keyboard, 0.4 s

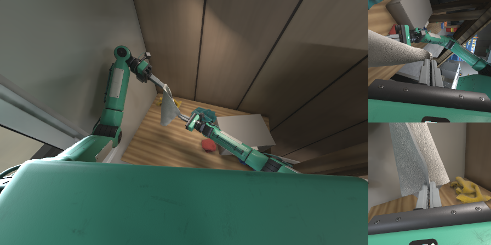R -24 671 467, -84 4 54, 54 0 84, 4. L -113 422 481, 79 47 -38, 30 -85 -44, 2. Base. Head 3 58. Camera 1702, 0 85 53, 100 0 0

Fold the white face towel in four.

R> z3 L> x2
